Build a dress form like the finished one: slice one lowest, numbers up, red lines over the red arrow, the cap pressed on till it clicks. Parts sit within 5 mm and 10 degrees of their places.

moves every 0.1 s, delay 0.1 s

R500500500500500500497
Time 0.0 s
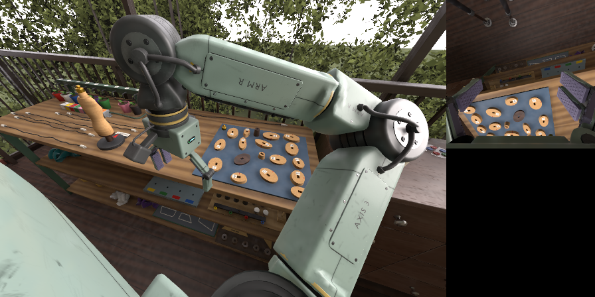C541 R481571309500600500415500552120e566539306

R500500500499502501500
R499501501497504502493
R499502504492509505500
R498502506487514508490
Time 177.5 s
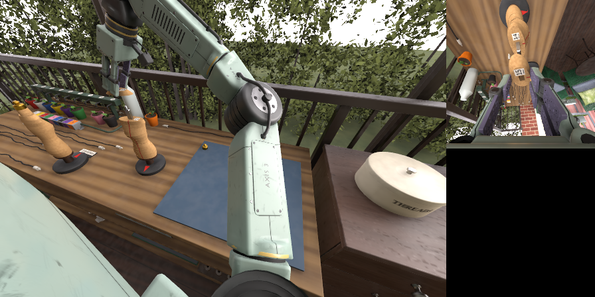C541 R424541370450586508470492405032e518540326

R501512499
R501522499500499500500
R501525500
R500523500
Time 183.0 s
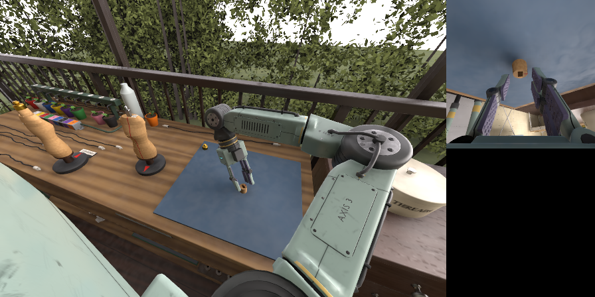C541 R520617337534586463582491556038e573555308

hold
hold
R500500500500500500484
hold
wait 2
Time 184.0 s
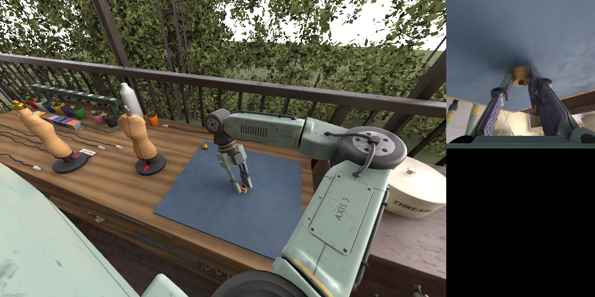C541 R520619337535586463582492557027e573555309

hold
R500500500500500500493
R500500500500500500504
hold
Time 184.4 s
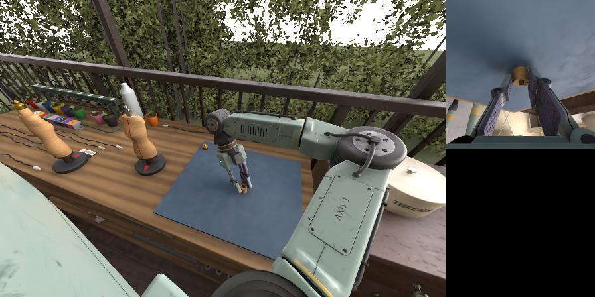C541 R520619337535586463582492557026e573555309

hold
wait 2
R499487499
R496473499500501500500
R485460499500504500500e489478500
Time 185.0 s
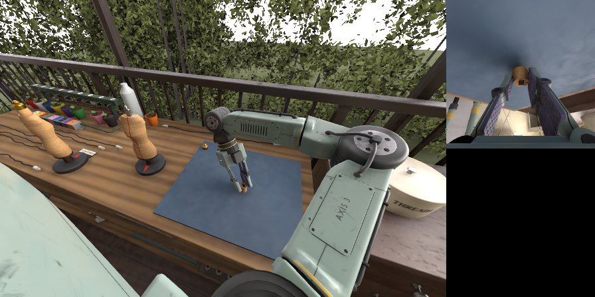C541 R520615337535586463582491557026e573555308

R473455498500509500500e481473504
R460455497500518500500e476473507
R454461496500527500500e475477508
R453465498499533500500
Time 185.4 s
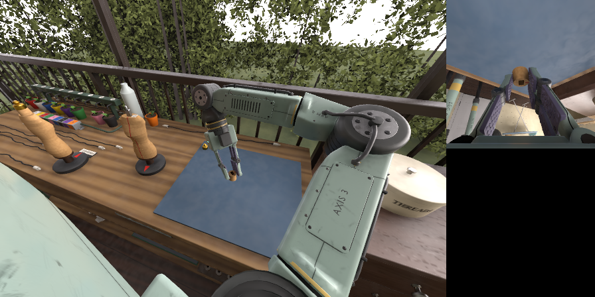C541 R507597336527587458591491540026e566545309

R453466500499536500500e484494509
R455468504500537501500e490508512
R456469507500537501500e492515514
R456468511499537501500e491517515
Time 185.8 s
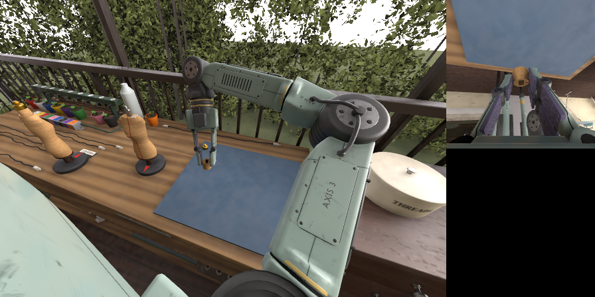C541 R487583336503587450599491490026e558541313

R458468513499537500500e490512513
R459468516500537500500e489505509
R460468519500537501500e487504509
R462468523500537501500e486501508
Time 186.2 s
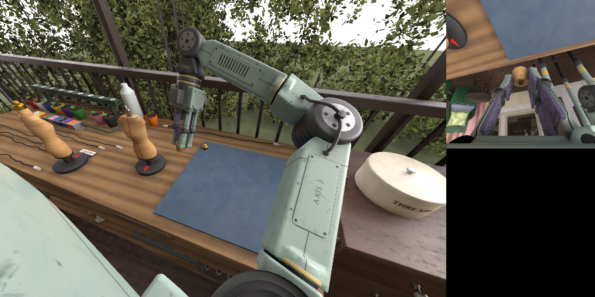C541 R470569342477587455580491441026e553545318

R463468526500537501500e484499508
R464469528501537500500e482498508
R463470531501537500500e479496507
R461475532500536501500e475492506
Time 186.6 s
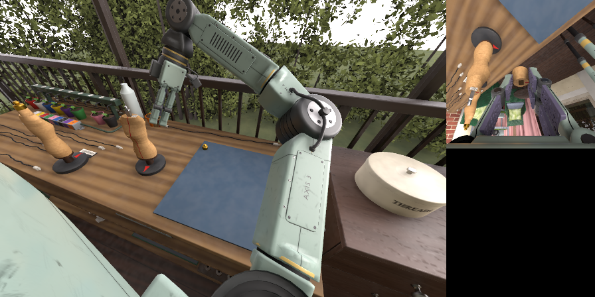C541 R454555353457587474538491408026e546545322

R456480531501535501500e470492507
R451489528501529500500e462498510
R450497524501520500500e458501510
R457503519501512500500
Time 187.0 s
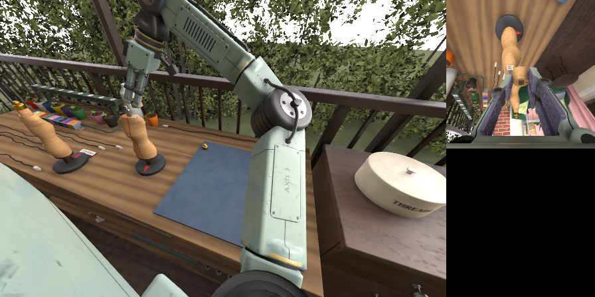C541 R435548365450586494494490401026e532542325

R471504512
R486503506
R495502503
hold
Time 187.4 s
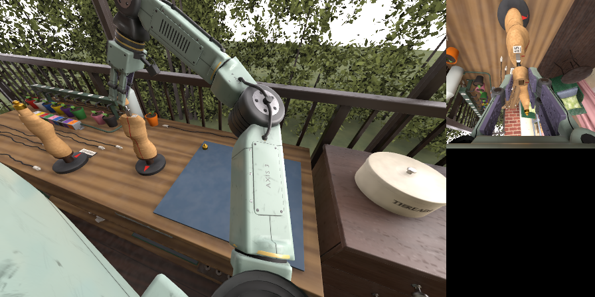C541 R424549369450586499487491401026e520542327

hold
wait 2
R501506500
R502512500
R501514500
